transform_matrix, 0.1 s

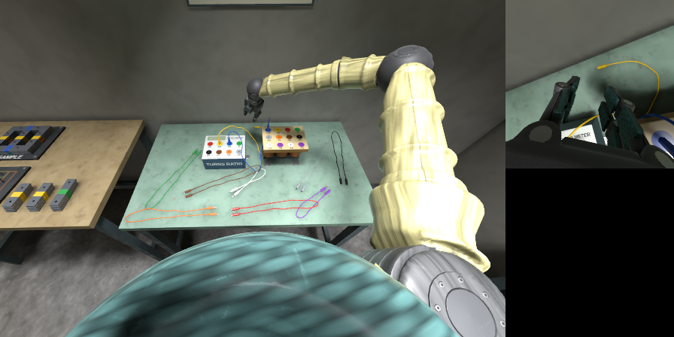R 931 -247 186, 47 -3 -88, -69 -63 -35, 45. Base. Head -16 53. Camera 121 -22 810, 58 -17 -80, -28 -96 0
matrix: 0.550 -0.692 0.468 0.931 -0.774 -0.633 -0.026 -0.247 0.314 -0.348 -0.883 0.186; gripper: 0.045
base: 0.000 0.000 0.000
head: -0.279 0.924

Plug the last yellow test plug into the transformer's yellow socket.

matrix: 0.354 -0.892 0.281 0.956 -0.926 -0.377 -0.030 -0.284 0.132 -0.250 -0.959 0.150
head: -0.278 0.924
